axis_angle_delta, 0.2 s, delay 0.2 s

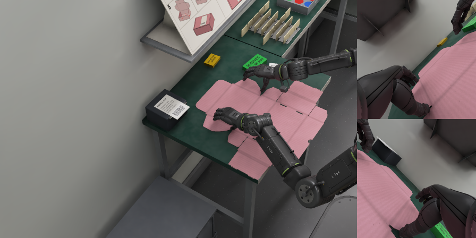R 629 -95 830, 42 7 -91, 89 17 42, 71, tips 16 -3 105, 18 81 105, 3 81 105, -10 81 102, -23 81 89. L 619 128 826, 41 -7 -91, -89 15 -42, 52, tips 13 -7 104, 18 -72 105, 3 -72 105, -10 -73 102, -23 -74 91. Base. Camera -8 1131 2234, 42 -49 -76, -81 -58 -8

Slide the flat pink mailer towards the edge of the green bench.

right position: -0.5 -0.7 -0.2; rotation: 0.02 0.04 1.00 2.8; gripper: 7.3; thumb: -0.5 -0.2 -0.1; index: 0.0 0.0 0.0; middle: 0.0 0.0 0.0; ring: 0.0 0.0 0.0; little: 0.0 -0.1 0.0
left position: -1.6 -0.6 -0.2; rotation: 0.00 0.01 1.00 3.0; gripper: 5.7; thumb: 0.1 0.4 0.0; index: 0.0 0.0 0.0; middle: 0.0 -0.1 0.0; ring: 0.0 0.0 0.0
base: 0.0 0.0 0.0
